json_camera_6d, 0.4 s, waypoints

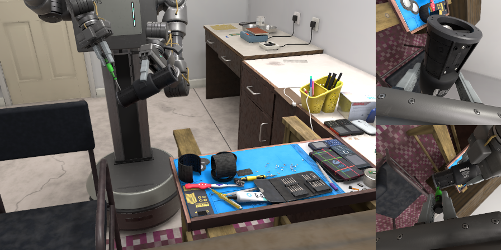R -270 -214 1118, 43 90 6, 87 -39 -31, 16. L -126 -136 1100, -9 92 -38, -39 -38 -84, 69. Camera 611, -3 -89 -46
{"right": {"position": [-0.270, -0.214, 1.118], "rotation": [0.257, -0.181, 0.949, 0.867, -0.391, -0.310], "gripper": 0.016}, "left": {"position": [-0.126, -0.136, 1.100], "rotation": [0.916, -0.072, -0.394, -0.390, -0.379, -0.839], "gripper": 0.069}}

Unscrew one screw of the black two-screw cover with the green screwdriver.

{"right": {"position": [-0.272, -0.212, 1.118], "rotation": [-0.569, 0.200, 0.797, 0.721, -0.345, 0.601], "gripper": 0.000}, "left": {"position": [-0.128, -0.139, 1.100], "rotation": [0.920, -0.061, -0.386, -0.379, -0.379, -0.844], "gripper": 0.050}}
